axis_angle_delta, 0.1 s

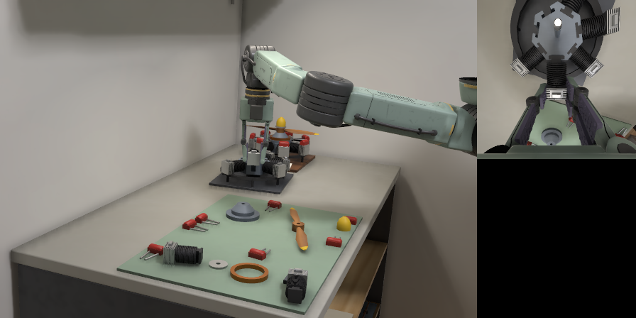R 764 -76 97, 0 0 -100, -94 -34 0, 31. Base. Camera 260 1296 442, 36 -90 -24, -92 -38 5

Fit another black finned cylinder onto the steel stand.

position: 0.0 0.0 -0.4; gripper: 1.9
base: 0.0 0.0 0.0
